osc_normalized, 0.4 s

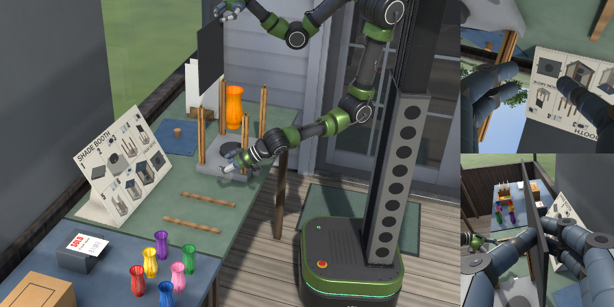R 652 -3 1390, 43 86 -27, 90 -43 4, 0, tips 0 -6 145, 12 9 146, -12 8 147. L 599 373 969, 66 -51 -56, 48 85 -21, 38, tips 0 28 145, 12 -27 146, -12 -27 147. Base. Camera 470 2083 2123, 5 -84 -54, -100 -7 1

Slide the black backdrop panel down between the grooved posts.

[-0.001, 0.003, -0.006, 0.008, 0.008, 0.012, 1.00, 0.000, 0.000, 0.000, 0.000, 0.000, 0.000, 0.000, 0.000, 0.000, 0.000, 0.000, 0.000, 0.000, 0.000, 0.000, 0.40, 0.000, 0.000, 0.000, 0.000, 0.000, 0.000, 0.000, 0.000, 0.000, 0.000, 0.000, 0.000]
